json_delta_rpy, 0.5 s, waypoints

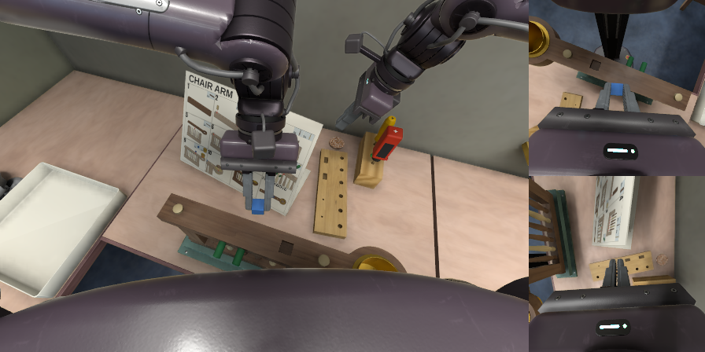R 478 -195 317, 12 32 -94, 93 -37 0, 2. L 284 0 331, -47 6 -88, 10 100 2, 21. Base. Camera 124 -5 685, 51 -2 -86, -4 -100 0

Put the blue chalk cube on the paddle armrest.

{"right": {"position": {"x": -0.2, "y": -0.5, "z": 0.1}, "grip": 0.05}, "left": {"position": {"x": -56.9, "y": -50.7, "z": -23.5}, "rotation": {"roll": -1.0, "pitch": -0.1, "yaw": -15.6}, "grip": 0.13}, "base": {"forward": -0.1, "left": -0.1, "turn_left": 0.0}}
